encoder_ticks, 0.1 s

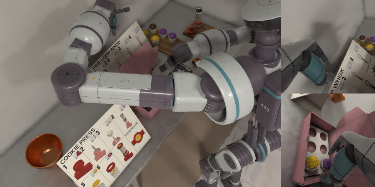R joints 61 21 -82 116 33 -67 0, 475 182 909, 34 -11 -93, 10 99 -8, 42, tips 21 14 153, 21 98 155, 9 55 92. L joints 112 64 -104 106 73 -55 39, 716 324 1162, -1 0 -100, -99 16 1, 14, tips 22 -33 153, 23 -82 154, 9 -54 93. Torso joints 557. Base. Camera -413 601 2159, 56 -18 -81, -44 -89 -10
2737,2286,1117,3367,2429,1281,2048,42,21,14,153,21,98,155,9,55,92,3327,2776,860,3252,2873,1417,2494,14,22,-33,153,23,-82,154,9,-54,93,557,0,0,2048

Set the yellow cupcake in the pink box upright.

2751,2286,1094,3396,2427,1244,2029,39,22,16,153,22,99,155,9,55,92,3327,2775,860,3252,2873,1417,2495,15,22,-33,153,23,-82,154,9,-54,93,557,0,0,2048
